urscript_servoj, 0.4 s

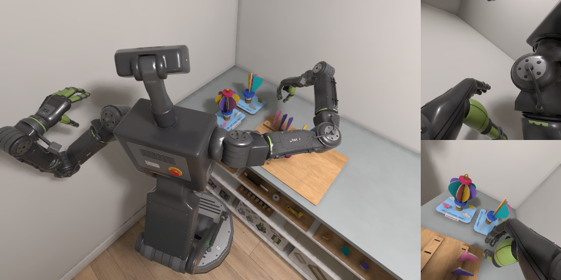R joints 71 60 -55 75 109 -83 -41, 511 -333 177, -12 12 -99, 55 84 3, 12, tips 15 34 125, 24 60 125, 7 60 126, -10 41 66, -21 39 59. L joints 138 138 -10 130 148 -110 7, 10 343 374, 69 14 -71, -73 17 -66, 96, tips 15 12 123, 21 -106 124, 4 -106 125, -13 -107 122, -28 -104 102. Torso joints 438. Base. Camera -345 -292 879, 57 23 -79, 33 -94 -4
servoj([1.2393, 1.0424, -0.9558, 1.3152, 1.9009, -1.4454, -0.7088]) # right
rq_move(224) # right
set_thumb([0.015, 0.034, 0.125]) # right
set_index([0.024, 0.060, 0.125]) # right
set_middle([0.007, 0.060, 0.126]) # right
set_ring([-0.010, 0.041, 0.066]) # right
set_little([-0.021, 0.039, 0.059]) # right
servoj([2.4147, 2.4113, -0.1781, 2.2758, 2.5775, -1.9157, 0.1305]) # left
rq_move(0) # left
set_thumb([0.015, 0.012, 0.123]) # left
set_index([0.021, -0.106, 0.124]) # left
set_middle([0.004, -0.106, 0.125]) # left
set_ring([-0.013, -0.107, 0.122]) # left
set_little([-0.028, -0.104, 0.102]) # left
set_torso([0.438])
set_base([0.000, 0.000, 0.0000])

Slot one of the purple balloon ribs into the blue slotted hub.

servoj([1.1287, 1.0903, -0.9474, 1.2634, 1.9612, -1.5226, -0.9536]) # right
rq_move(225) # right
set_index([0.024, 0.060, 0.126]) # right
set_base([0.000, 0.000, 0.0001])
